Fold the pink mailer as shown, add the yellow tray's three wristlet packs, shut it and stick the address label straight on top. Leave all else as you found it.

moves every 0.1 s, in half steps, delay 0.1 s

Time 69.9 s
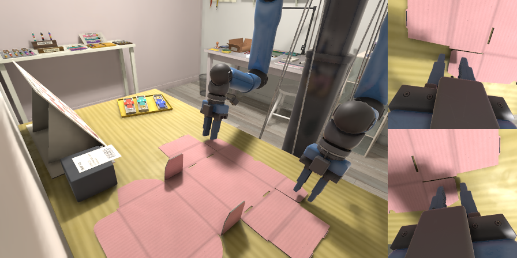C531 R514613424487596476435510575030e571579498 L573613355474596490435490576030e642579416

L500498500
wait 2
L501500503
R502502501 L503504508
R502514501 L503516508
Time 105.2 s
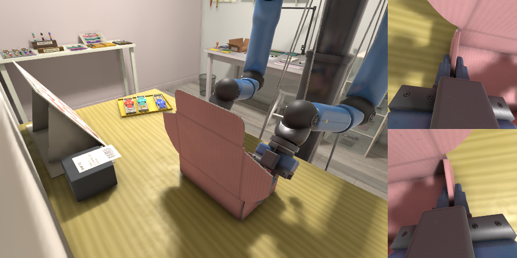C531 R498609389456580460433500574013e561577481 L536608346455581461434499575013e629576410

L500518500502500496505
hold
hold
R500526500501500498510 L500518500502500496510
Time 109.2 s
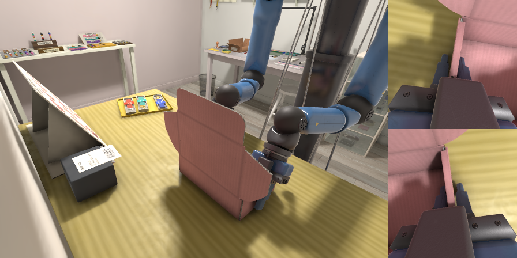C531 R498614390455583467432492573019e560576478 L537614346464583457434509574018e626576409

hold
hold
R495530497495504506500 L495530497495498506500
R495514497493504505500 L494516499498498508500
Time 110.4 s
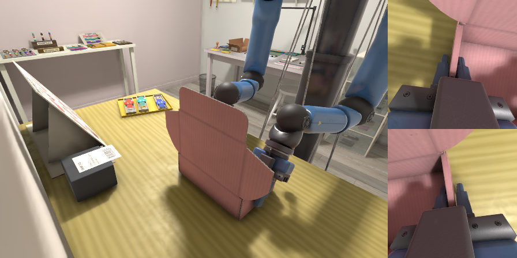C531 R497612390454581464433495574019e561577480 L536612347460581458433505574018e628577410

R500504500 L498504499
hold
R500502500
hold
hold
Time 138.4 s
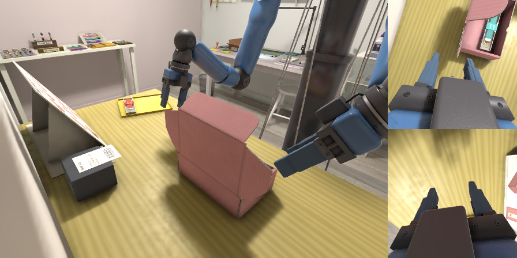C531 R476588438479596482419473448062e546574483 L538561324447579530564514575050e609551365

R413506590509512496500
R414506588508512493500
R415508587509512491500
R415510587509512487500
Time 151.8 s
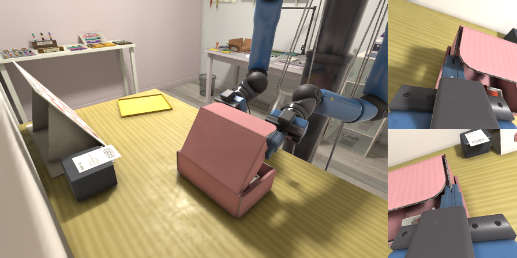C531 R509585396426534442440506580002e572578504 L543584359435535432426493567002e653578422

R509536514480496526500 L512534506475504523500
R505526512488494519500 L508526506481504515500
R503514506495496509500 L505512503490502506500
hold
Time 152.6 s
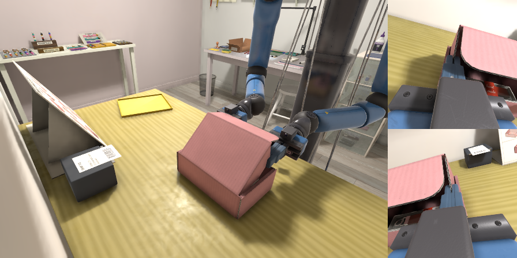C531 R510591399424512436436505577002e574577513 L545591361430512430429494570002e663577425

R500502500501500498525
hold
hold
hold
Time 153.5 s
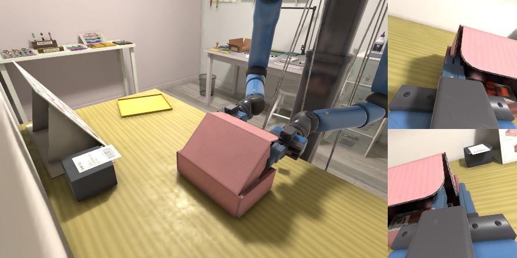C531 R510591399424512436436505577027e574577513 L545591361429513430429495571002e663577425

R510496516516496486500
R518496525526496475500
R522496527530494473500
R523496530532492474525
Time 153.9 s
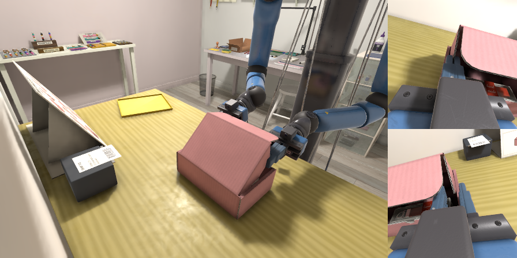C531 R513591402427527437435503576027e575576516 L545591361429513430429495571002e663577425

R502480539530486482500
R475460552527478491500
R474442538530468498500
R490432506538458501500
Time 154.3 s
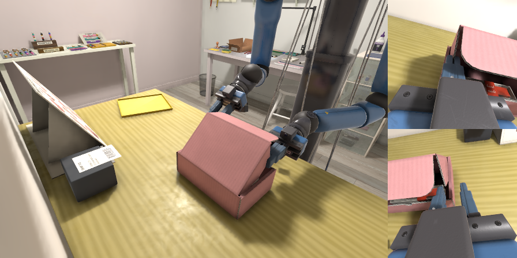C531 R512586411439551439427496569038e579576518 L545591361430513430429495570002e663577425

R503430481544448502500
R520438456549442501500
R535446437553438502500
R547460425548438507500
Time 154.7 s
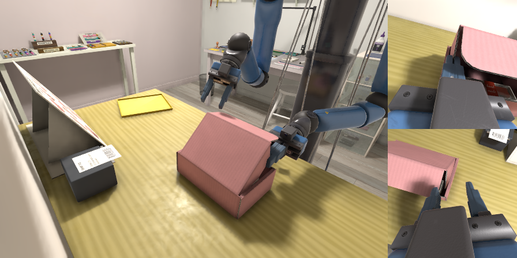C531 R513571409462570440408479533052e570579497 L545591361430513430429495570002e663577425

R553474419541438512500
R557490417534438517500
R558508418527438521500
R554532426529438522500
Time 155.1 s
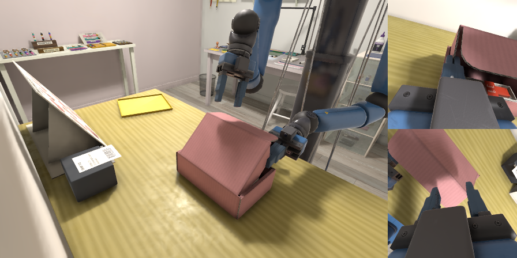C531 R524565391481586452408467478052e558573469 L545591361430513430429495570002e663577425

R545548440532444521500
R526548464526466511500
R506540488516488499500 L500500500500500500524
R498524499508500497500
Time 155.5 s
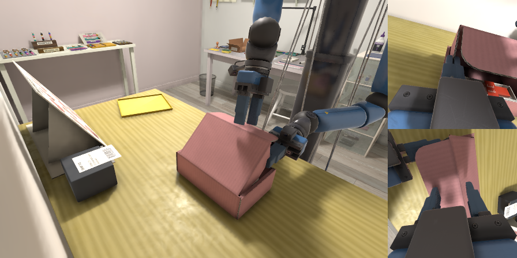C531 R534574378486593466429466438052e559570459 L545591361430513430429495570002e663577425

hold
hold
hold
hold
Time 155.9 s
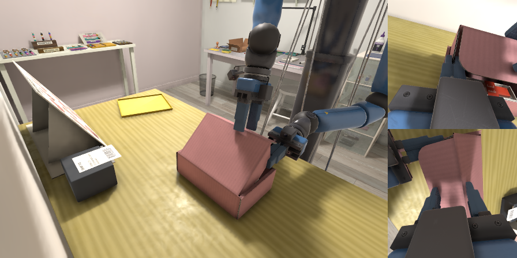C531 R533577378487594469429469437052e559569458 L545591361430512430429495570012e663577425

hold
hold
L502498501503500499500
L512498504510502489500
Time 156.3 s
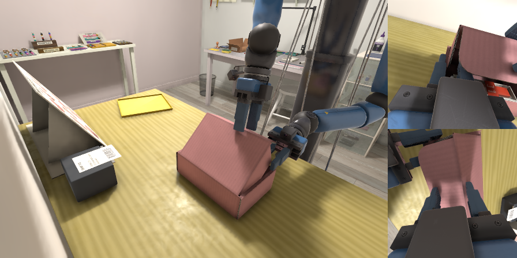C531 R533577378487594469429469437052e559569458 L545591361430513430429495570026e662577425

L521498511515504479500
L526496516518504473500
L525496517519504472500
L525496517519506472500
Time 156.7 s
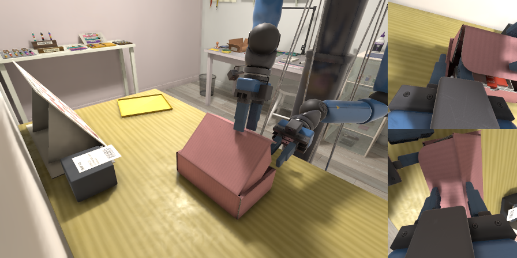C531 R533577378487594469429469437052e559569458 L550590363432532434430498572026e665576426

L524496506516510474500
L519494476509520478500
L517490450503528481500
L515486440499532484500
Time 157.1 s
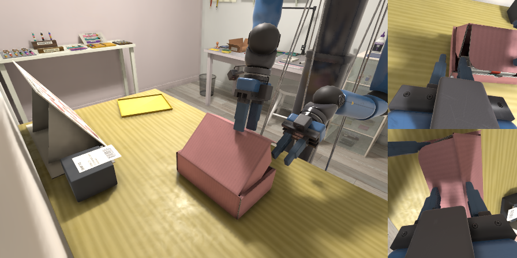C531 R533577378487594469429469437052e559569458 L554589362433549444437502578026e664576429

L489486429498542479500
L457488417498552474474
L431494420499556472500
L414502435497556471500
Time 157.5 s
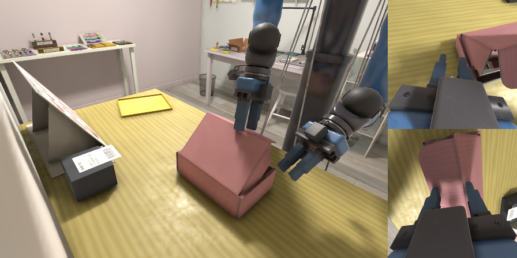C531 R534577379486594469429469437052e559569458 L550586344427562470471512595026e646579420

L403508457497556471500
L398512475499554470500
L396518496499554470500
L398526515497554471500
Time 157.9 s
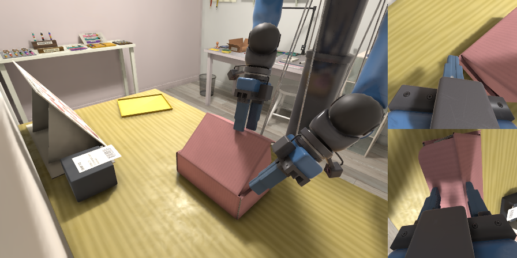C531 R533577378486594469429469437052e559569458 L528589335436577499516514598000e621571393

L407534535497554471500
L418540554497554471500
L441548571499554472500
L466552579498552474500
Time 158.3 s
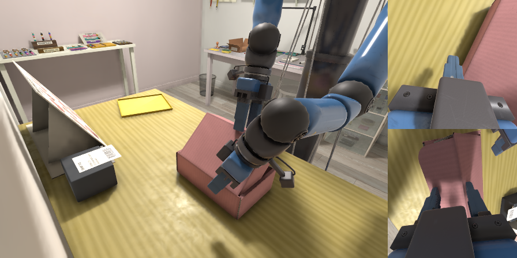C531 R533577378486594469429469437052e559569458 L508597345459589521558508581000e598555381

L490538562498534483500
R500502500 L508518536
R499516497507502513500 L511506514
R497530496514506525495
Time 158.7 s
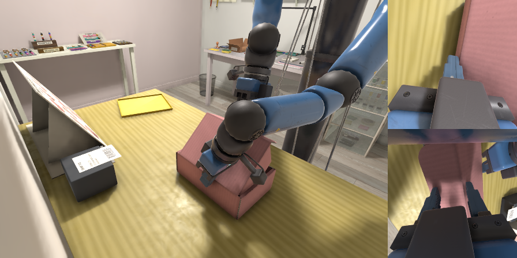C531 R533578378485594469429468437052e559569458 L507604356474593526574502568000e589549383

R493534492501504530500 L502500501
R487532486482502531490
R482528486481500524500
R482522486486500513497
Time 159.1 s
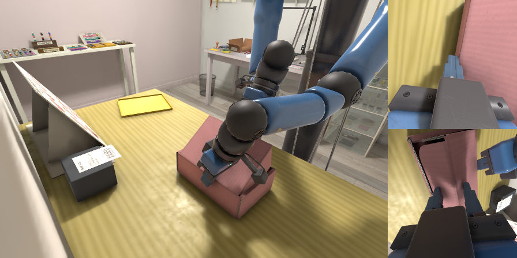C531 R532584376464587467436451441042e564572463 L507604356473593526573502568000e590550384

R488514489
R495510493496500503500
R499514497490500511500
R503522504484500519500
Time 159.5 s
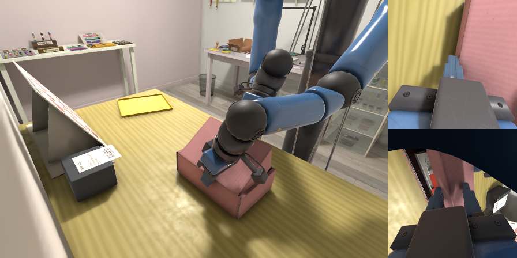C531 R530587375460584463438445444039e565573466 L507604356473593526574502568000e590550384

R507524508484500519500
R511524510490500511513
R513522514516500481500
R519516519545500451524 L502496496
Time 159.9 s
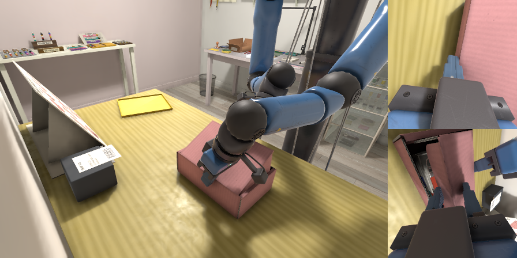C531 R531591376452576455444434449040e568576476 L507604356473593526574502568000e590550384

R522514518544500455500 L512470468
R519520515526500471500 L528440438
R512526511517500480500 L550432429
R509526509515500485500 L574444435500500500540
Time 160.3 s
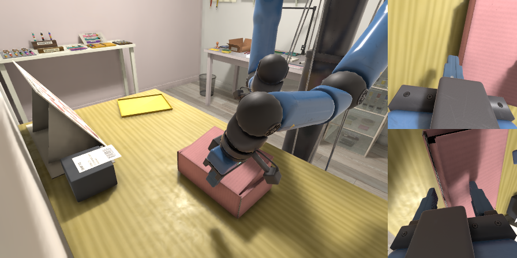C531 R536596380478595480430470436064e564572464 L511595347473593526573502568000e591549380

R506524505509500491500 L588458442500500500540
R504522502505500494500 L596466446500500500540
R502516501 L599472448496498503540
R500510500 L597478451495496506540
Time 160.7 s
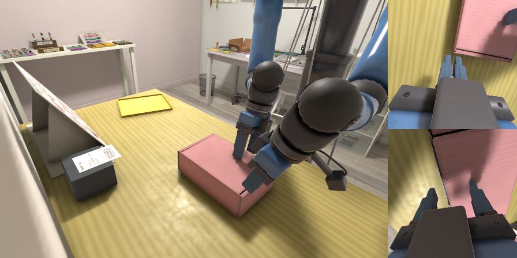C531 R537601381485598486428479434064e562571462 L531586334472593526573503568015e600552375

L565488470495498504528
hold
L500500500500500500500
hold
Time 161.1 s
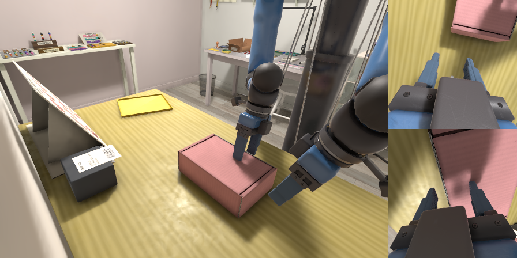C531 R537601381485598486428479434064e562572463 L543583329469592523572507569050e608557374

R497496501499500502468
R486464502494502512500
R472428501485506524500
R445420506483508529500
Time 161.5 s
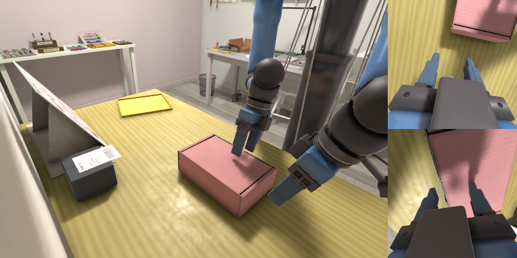C531 R534596381478596482429472436054e563572463 L542583329469592523572507569050e608557374

R419430508483508529500
R399448509482508531500
R384464510482508531500
R377478511482508531500
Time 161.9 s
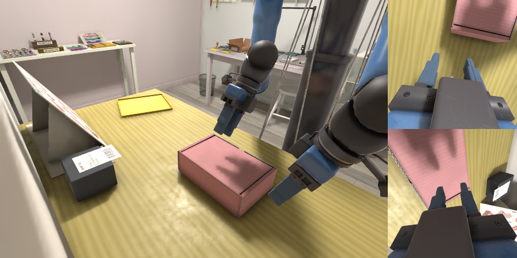C531 R519583383458587473433450444032e561572465 L543583329469592523572507569050e608557374

R376488510482508531500
R375500512483508532500
R373508511483508532500
R376516510482508531500
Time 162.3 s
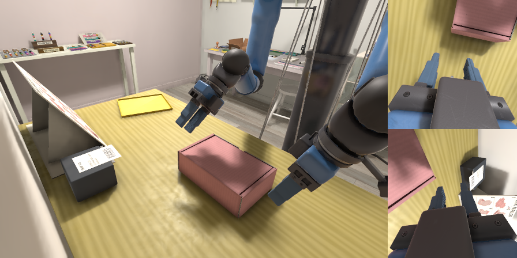C531 R487580385436568465446427457032e558574470 L542583329469592523572507569050e608557374

R380524510481506533500
R387532509481506533500
R394538508480508530500
R406546508482508531500
